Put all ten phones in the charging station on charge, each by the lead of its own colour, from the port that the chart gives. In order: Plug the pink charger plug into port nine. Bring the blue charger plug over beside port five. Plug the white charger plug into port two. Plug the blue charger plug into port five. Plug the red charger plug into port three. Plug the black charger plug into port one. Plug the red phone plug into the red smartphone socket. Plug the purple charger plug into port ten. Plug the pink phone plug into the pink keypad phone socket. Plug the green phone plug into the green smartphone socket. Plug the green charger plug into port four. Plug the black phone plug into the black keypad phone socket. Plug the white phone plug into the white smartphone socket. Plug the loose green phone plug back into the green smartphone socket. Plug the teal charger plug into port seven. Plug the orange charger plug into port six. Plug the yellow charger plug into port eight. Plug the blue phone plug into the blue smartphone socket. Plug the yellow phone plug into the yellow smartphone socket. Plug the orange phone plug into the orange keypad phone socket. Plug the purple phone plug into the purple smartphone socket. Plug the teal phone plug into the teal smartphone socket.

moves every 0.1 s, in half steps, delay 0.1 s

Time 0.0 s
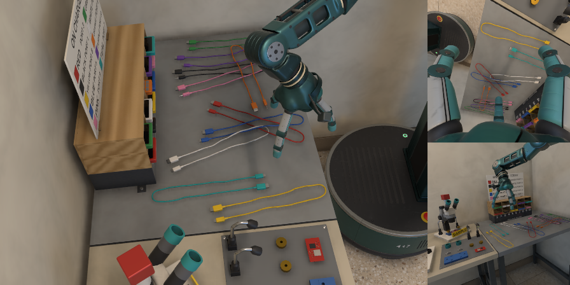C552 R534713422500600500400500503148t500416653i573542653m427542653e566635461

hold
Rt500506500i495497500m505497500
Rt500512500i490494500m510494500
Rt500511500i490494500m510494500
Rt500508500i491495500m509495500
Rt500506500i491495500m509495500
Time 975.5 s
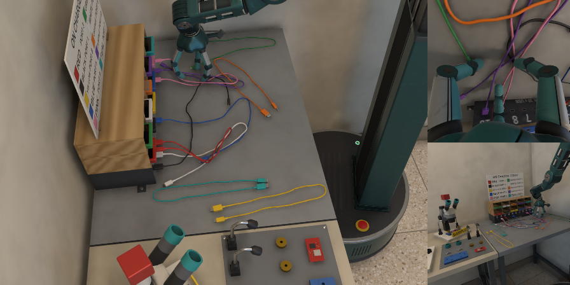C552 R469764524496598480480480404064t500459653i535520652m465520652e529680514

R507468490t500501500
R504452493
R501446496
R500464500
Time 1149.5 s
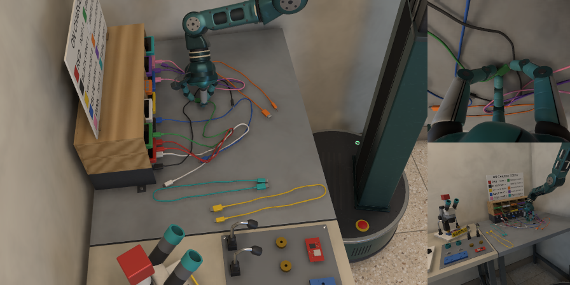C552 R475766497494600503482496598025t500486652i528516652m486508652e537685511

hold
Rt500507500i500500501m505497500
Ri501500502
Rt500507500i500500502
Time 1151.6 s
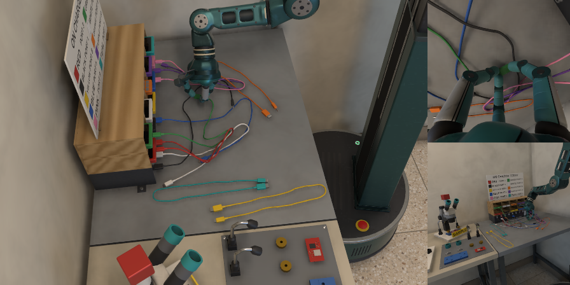C552 R476762497483598507483490598017t500492653i525515652m488507653e547689510

Rt500500499i502501501
hold
hold
hold
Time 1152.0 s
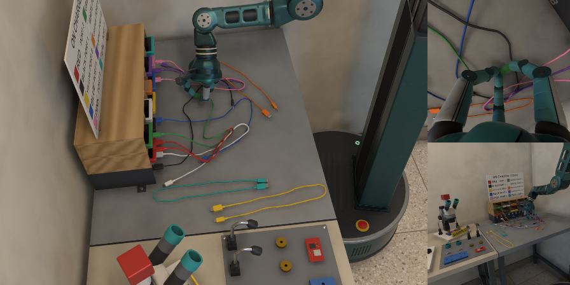C552 R475762497483598507483490598018t500491652i527515653m489507653e547689510

hold
hold
hold
R500500500
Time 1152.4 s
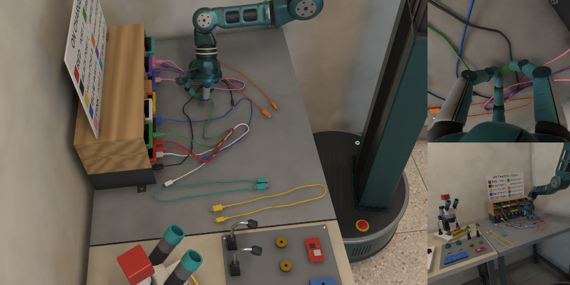C552 R475762497483598507483490598018t500491652i527515653m489507653e547689510

hold
R500502500
R500508500
R500512500
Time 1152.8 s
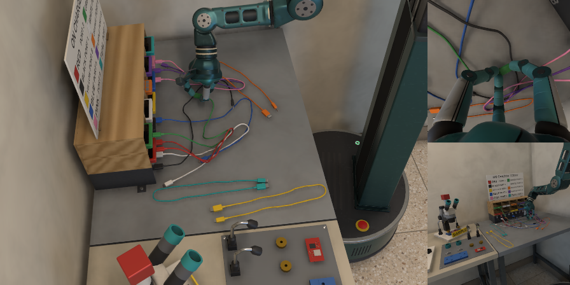C552 R476763497483598507483490598018t500491652i527515653m489507653e547689510

R500514500
R500514500
hold
hold
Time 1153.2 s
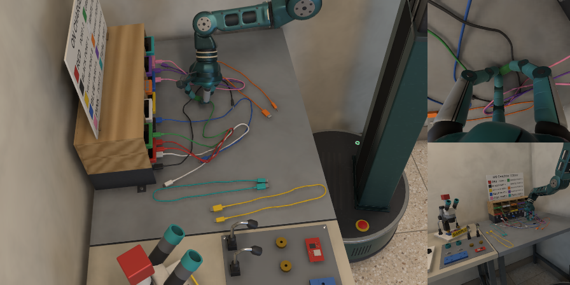C552 R476765497483598507483490598018t500491652i527515653m489507653e546689510

hold
Rt500494499m497502500
Rm496502500
Rt500494499
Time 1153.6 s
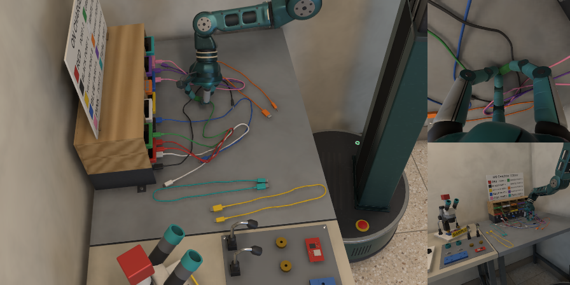C552 R475765497483598507483490598023t500487651i527515653m487508653e546689510

Rt500497501m499501500
hold
hold
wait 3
R501502504502508494500
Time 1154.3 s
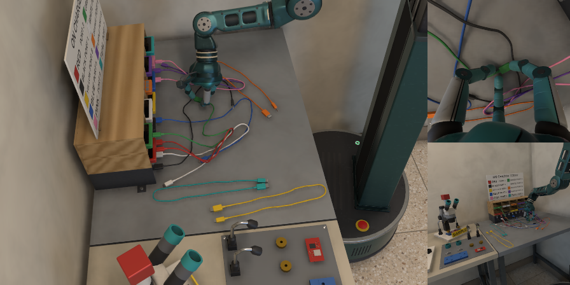C552 R476765497483598507483490598026t500484652i527515653m485508653e546689510

R500504508503514490500
R498506508498510485500
R497508503495504482500
R499508502496500486500
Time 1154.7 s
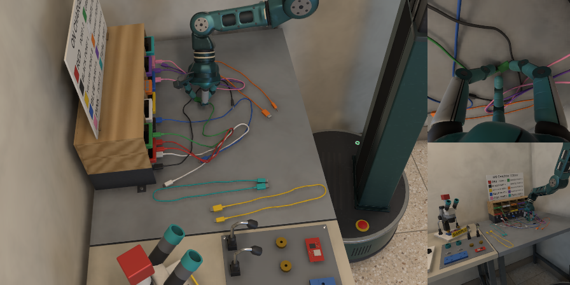C552 R475766498491599507489492599025t500484652i526515652m485508653e540686511

R502510501498500493500i502501501
Ri504502502
Ri504502502
hold
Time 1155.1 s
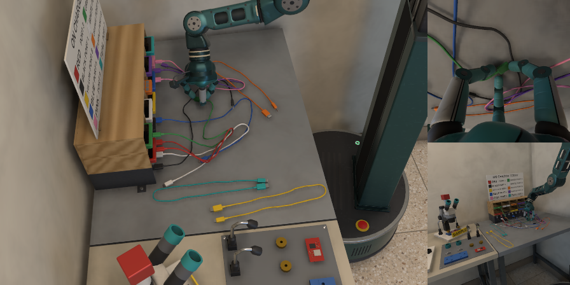C552 R475766498495600506489493599026t500484652i526515652m485508653e538685511

hold
hold
Ri502501502
hold
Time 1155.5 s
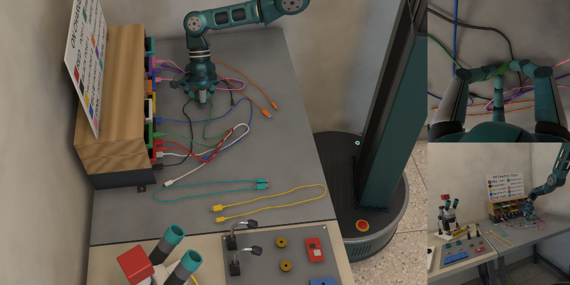C552 R475766498495600506489494599027t500484652i529517653m486508653e538685511

Rt500499501i501500501m501500500
Rt500499502i501501501
R504506501
R506506500500500500500t500498503i502501501
R506508500501500502500t500496503
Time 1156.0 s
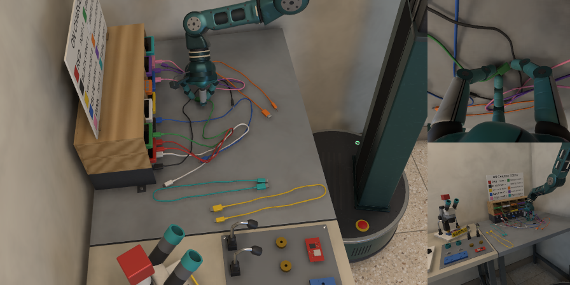C552 R475766498495600506489494599027t500485653i530518654m486508653e538685511

R508508500t500495502i502501501
Rt500493501
Rt500492500
Rt500492500
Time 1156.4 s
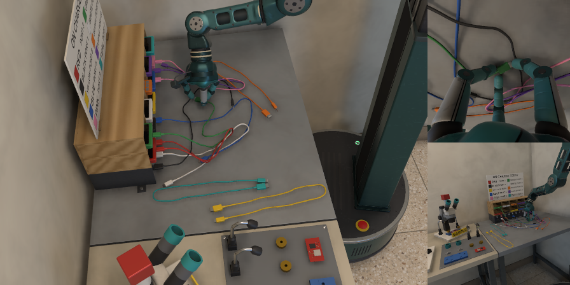C552 R476766498494600506489493599029t500484652i532519655m486508653e540686511

R504508499t500492501i501501501
Rt500496502
Rt500500502
Rt500504502
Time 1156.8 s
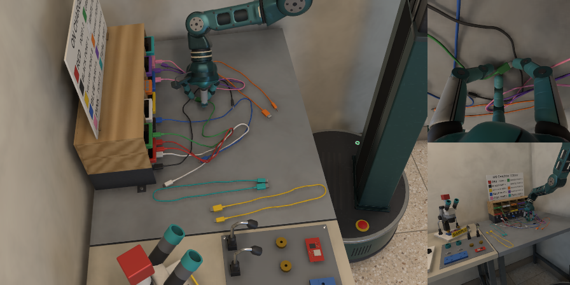C552 R476766498494600506489493599032t500481652i533519656m487508653e540686511

Rt500505501
Rt500506501
Rt500506500
Rt500503499i501500500
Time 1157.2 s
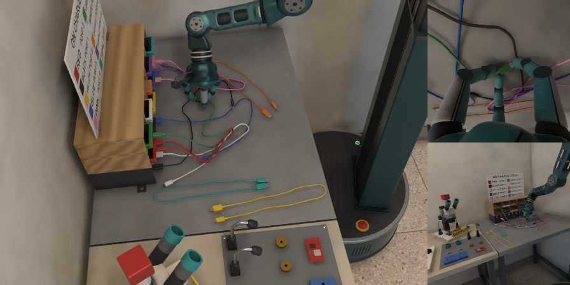C552 R476766497494600506489494599028t500488653i534519656m487508653e540686511

Rt500499499i501501501
Rt500494499i502501501
Rt500494499
Rt500494500
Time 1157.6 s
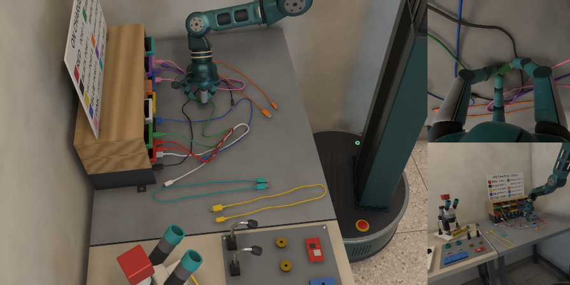C552 R476766497493600506489493599029t500485652i533519656m487508653e540686510

R503504503503500503500t500499501
R506494502507500512500t500501501
R506490502506500514500t500503501i502501501
R502492499504500509500
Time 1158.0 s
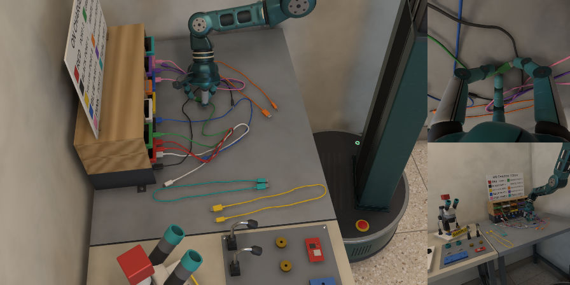C552 R477765498487599510489489599032t500484653i535520657m487508653e546689510

Rt500501500
hold
Rt500499500
Rt500501500i497498499m501499500
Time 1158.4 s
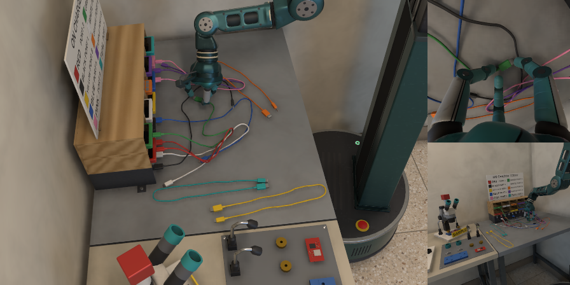C552 R476765498485598510489488599031t500485653i536521657m487508653e547690510

hold
Ri497498499
Ri497498498
hold
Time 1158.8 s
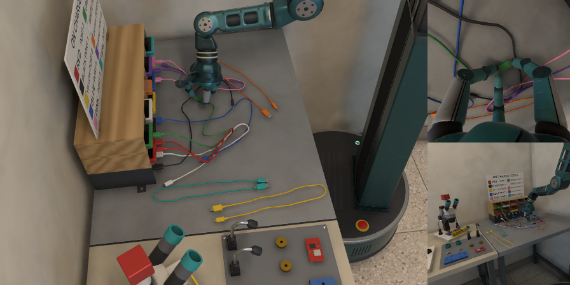C552 R476765498485598510489488599028t500486653i533519656m488507653e547690510

Ri497499498
Ri497498498
Ri497498498
hold
hold
Ri498499500
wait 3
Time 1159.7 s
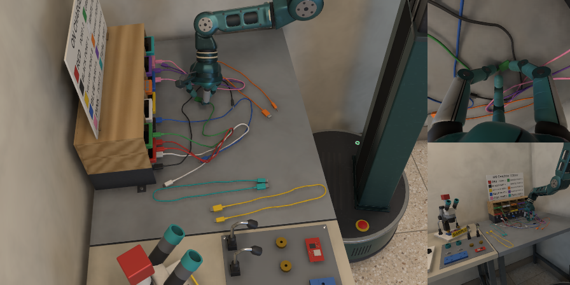C552 R476765498485598510489488599022t500486653i526515653m488507653e547690510

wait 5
R499502504495498503500
R498506506489498503500
R498510506489498495500
R495508503492500485500
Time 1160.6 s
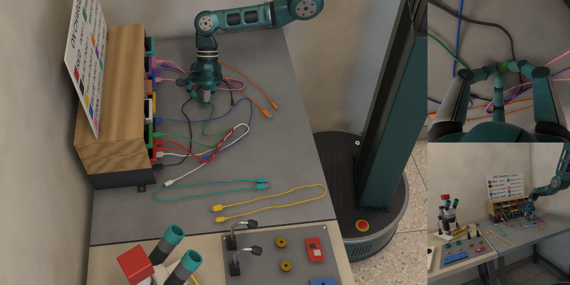C552 R476766498484599505488493599022t500486653i526515653m488507653e546689511

R498506501494500486500
R502510499
hold
R505510497
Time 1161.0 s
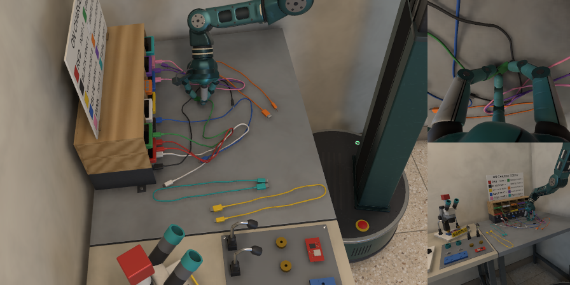C552 R475766499491600502488497599021t500486653i525514652m488507653e541687512

Ri501500501
hold
hold
hold
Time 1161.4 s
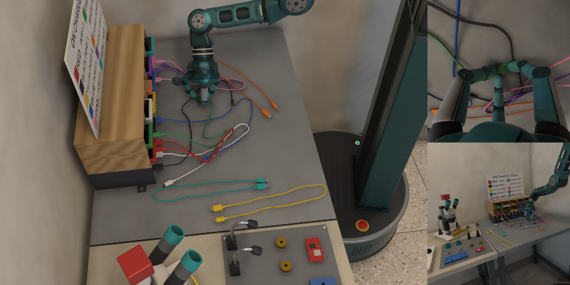C552 R475766499490600502488497599022t500486653i525514651m488507653e541687512

hold
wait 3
R505510497502500501500
R505510497501500502500
R505510497501498502500
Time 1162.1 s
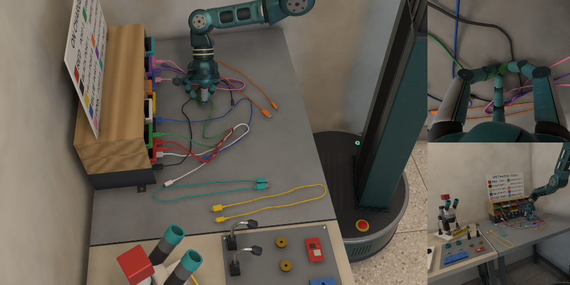C552 R476766498488599503488496599021t500486653i525514652m488507652e543688511

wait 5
Rm500500501
hold
Rt500507500m505497500
hold
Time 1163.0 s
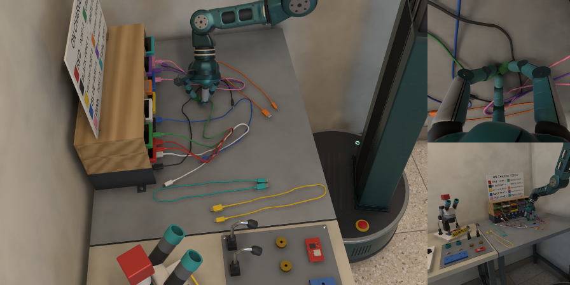C552 R476766498488599503488496599018t500489653i526515652m490506653e543688511

Rt500507500m505497500
Rt500508499m505497500
Rt500509498
Rt500509496m507496497
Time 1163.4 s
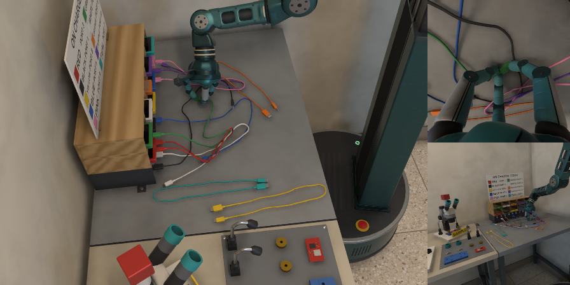C552 R476766498488599502488496599016t500491655i526515653m491505654e543688511

Rt500509494
hold
Rt500501497m504498498
Rt500501497
Rt500502497i500500501
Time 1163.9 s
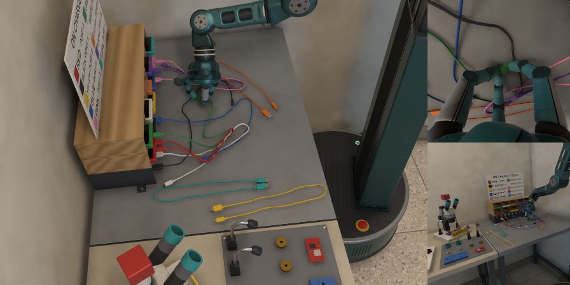C552 R476766498488599503487496599016t500490653i526515652m492505653e543688511

Rt500504497i501500501
Rt500506497m503498499
R504508501t500508498
R504502501500502500500
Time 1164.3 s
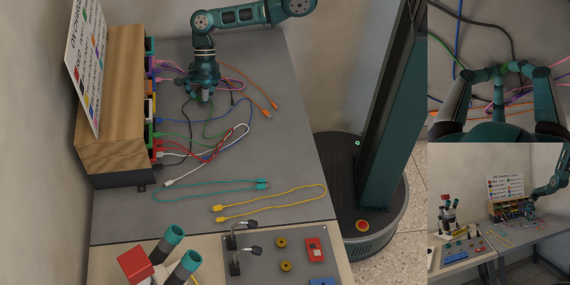C552 R476766498487599503487495599016t500490652i526515652m492505653e543688511

R504492501501502502500
R504482499505500512500t500502500
R502472499509500519500
R504480499506500514500t500502499
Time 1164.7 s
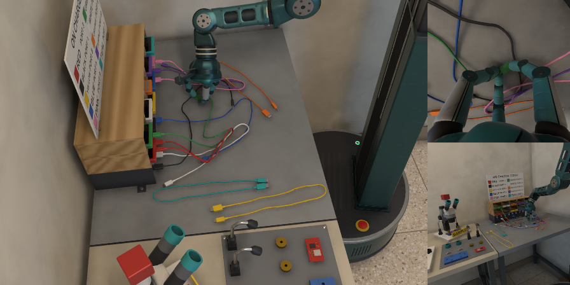C552 R476763498482598505488492599017t500491653i527515653m491505654e550691511

Rt500504498
R500500500t500504497
Rt500505496
hold
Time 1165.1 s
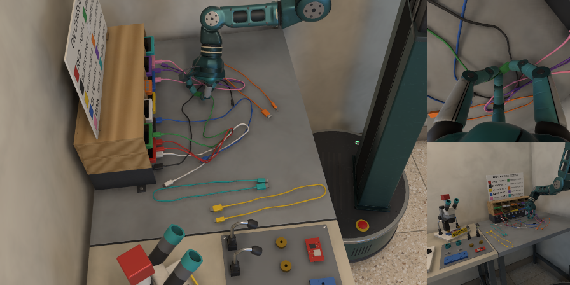C552 R476761498478597507489490599017t500491653i527515653m491505654e552691510

hold
hold
hold
Rt500497503
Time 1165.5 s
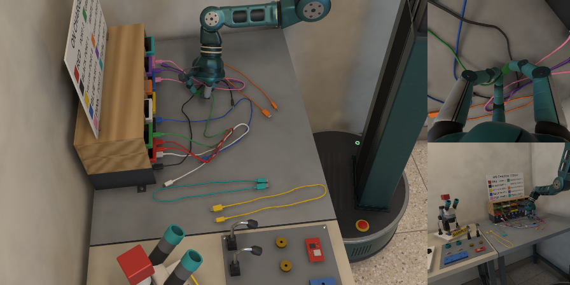C552 R476761498478597507489490599012t500495649i527515653m494504653e552691510

hold
hold
hold
hold
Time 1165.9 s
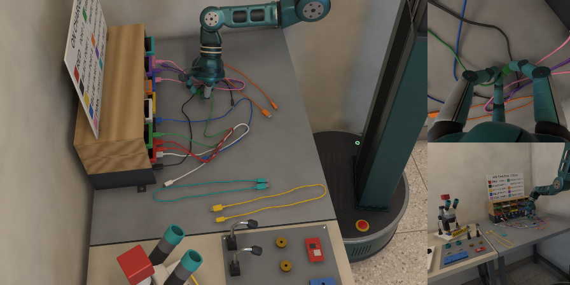C552 R476761498478597507489490599015t500492653i527515653m493504653e552691510

hold
hold
hold
hold
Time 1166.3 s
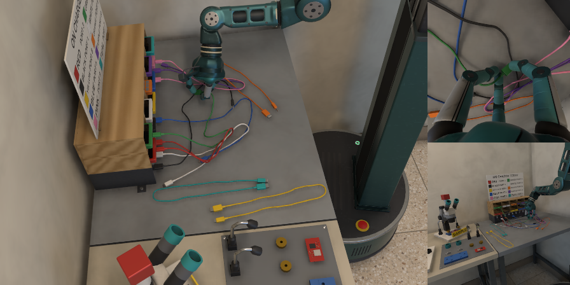C552 R476761498478597507489490599015t500491653i527515653m493504653e552691510

Rt500498500
hold
hold
hold
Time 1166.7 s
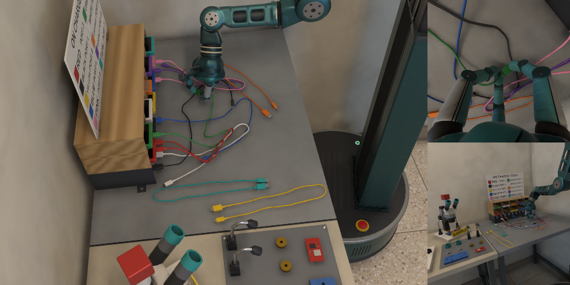C552 R476761498478597507489490599016t500490653i527515653m493504653e552691510

hold
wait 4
Ri493496500
hold
Ri493496499
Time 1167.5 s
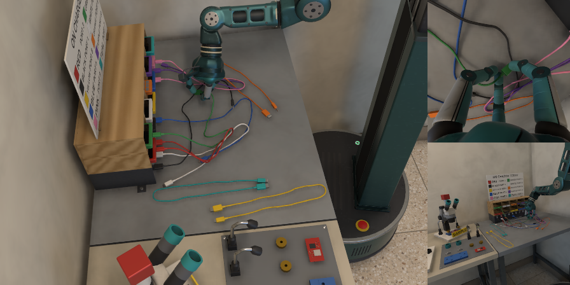C552 R476761498478597507489490599014t500489653i524514654m494504653e552691510

Ri491495498m502499499
Ri490494496m503498499
Ri490494496
Ri493496496m503498498
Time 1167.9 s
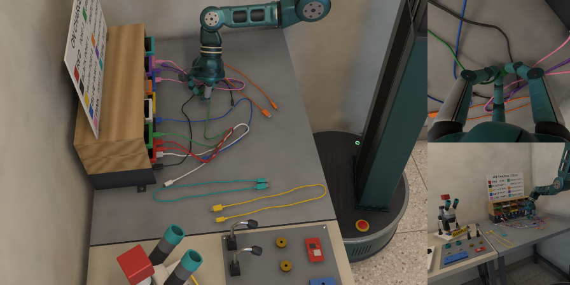C552 R476761498478597507489490599008t500489653i517510652m494504653e552691510

Ri496498498
Ri500500499
Ri503502500m504498498
Ri505503501
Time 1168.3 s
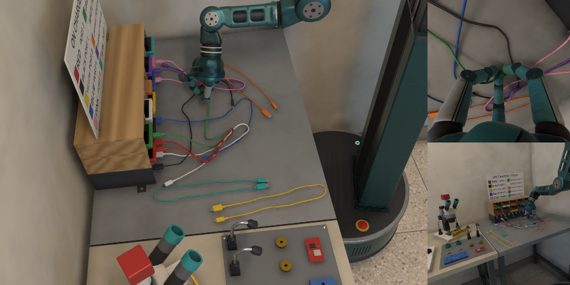C552 R476761498478597507489490599008t500489653i517510651m494503653e552691510

Ri506504503
hold
Ri500500501
Ri497498499
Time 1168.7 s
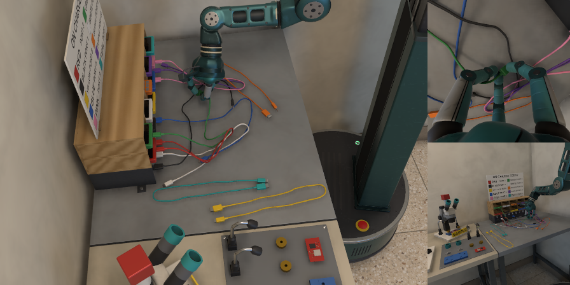C552 R476761498478597507489490599012t500489653i522513654m495503652e552691510

hold
hold
hold
hold
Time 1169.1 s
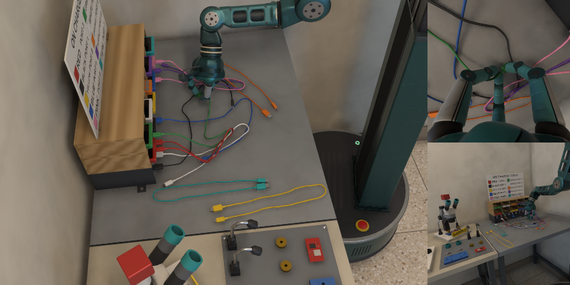C552 R476761498478597507489490599010t500489653i520511653m495503652e552691510

R505502495
R510504493
R512508493
R510510494
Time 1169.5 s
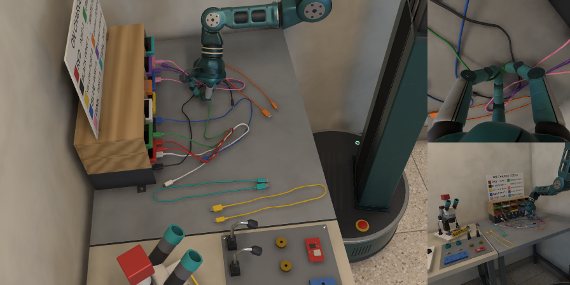C552 R478762497478597507489490599010t500489653i520511653m495503652e554692510

R507512496i498499500
R507512498i498499499
R504510499i496498498
Ri494497498
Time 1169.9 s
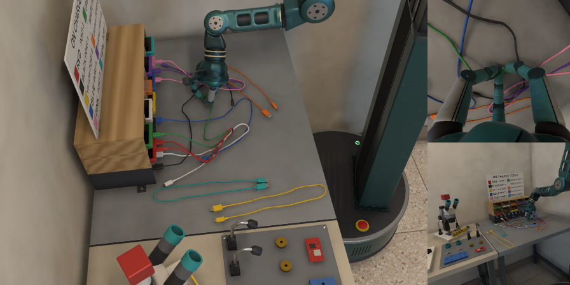C552 R479764497477597507489490599011t500489653i521512653m494503653e555692510

Ri492496498m504498498
hold
Rt500495500i500500499m495503500
Ri505503499
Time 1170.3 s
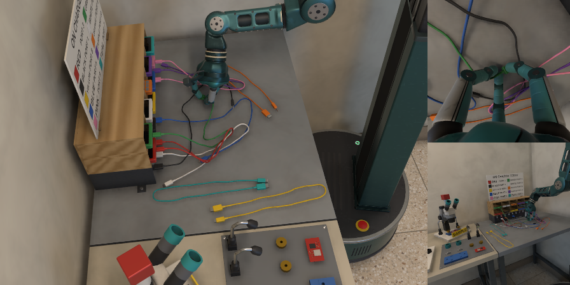C552 R479764497477597507489490599012t500488653i520512653m493504653e555692510

Rm495503500
Ri505503499m495503500
Ri504502501
Rm498501500
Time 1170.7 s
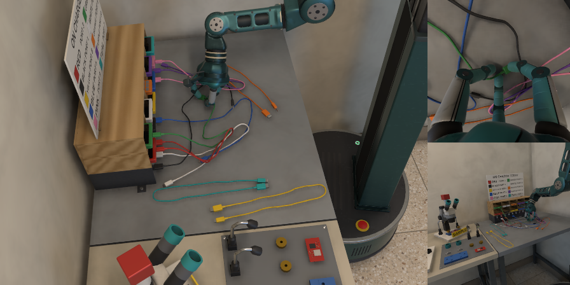C552 R479765497478597507489490599023t500484653i525515652m488507653e554692510

hold
hold
hold
hold
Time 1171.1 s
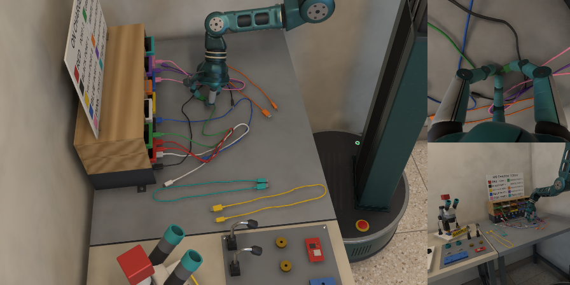C552 R479765497478597507489490599025t500484653i527516653m486508653e554692510

hold
hold
hold
hold
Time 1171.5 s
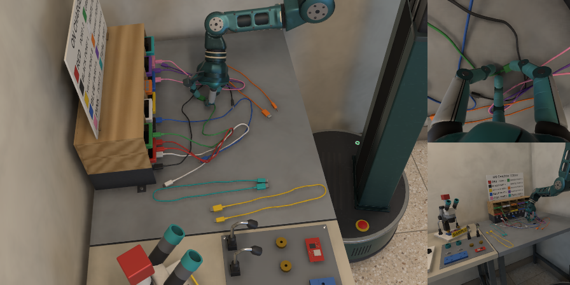C552 R479765497478597507489490599025t500484653i527516653m486508653e554692510

hold
R500500500500502500500
R495498511497512495500
R490498520494522492500
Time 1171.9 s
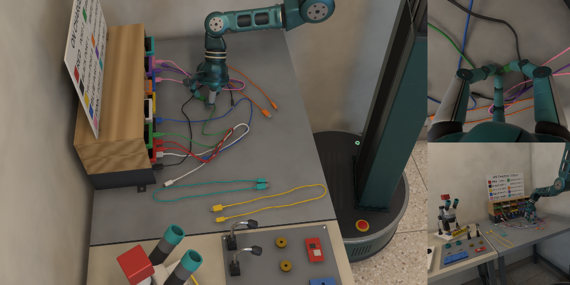C552 R479765497478597507490490599025t500484653i527516653m486508653e554692510

R489498516493518494500
hold
hold
hold
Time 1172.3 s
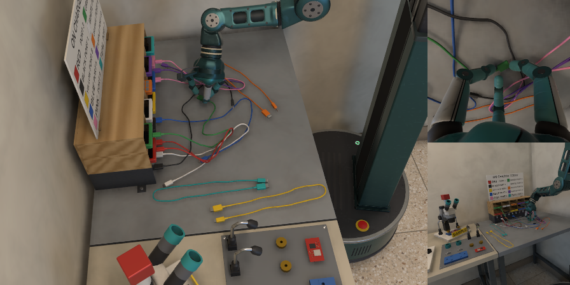C552 R478764499483598506500494600025t500484653i527516653m486508653e552691511

hold
hold
Rt500502500i498499500m501499500
hold
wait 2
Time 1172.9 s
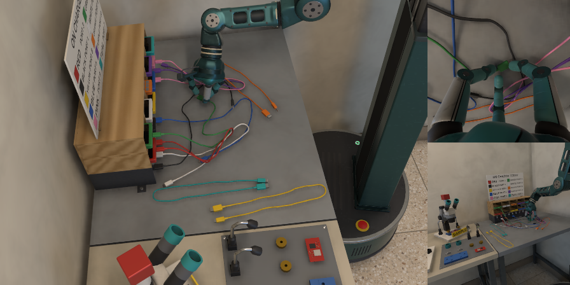C552 R478764499482598506500494600022t500486653i526515653m488507653e552691511

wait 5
R500504500501500498500
R498508501500502494500
R495510503495500488500
R495508503492500485500
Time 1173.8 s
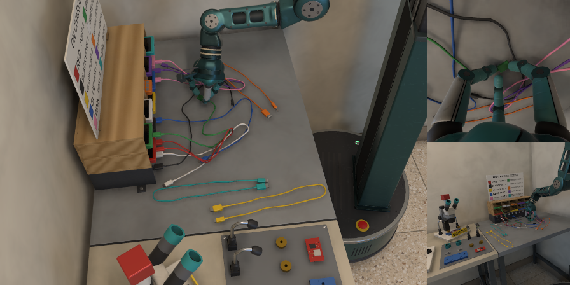C552 R478766499485599506500494600022t500486653i525515653m488507653e549690511

R498506501493500488500
R502508501
hold
Ri501501501
